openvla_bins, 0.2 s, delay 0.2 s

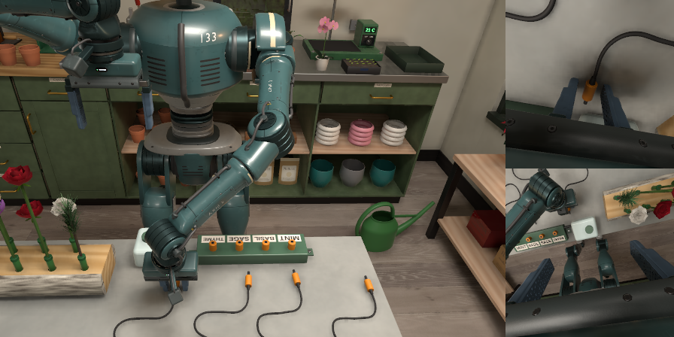R -252 -87 703, -4 83 56, -100 0 -7, 110. L -179 271 886, -6 65 75, -100 -1 -7, 34. Base. Camera 1562, 4 -83 -56

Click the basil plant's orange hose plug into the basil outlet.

128 128 128 128 128 128 255 128 128 128 128 128 128 0 128 128 128
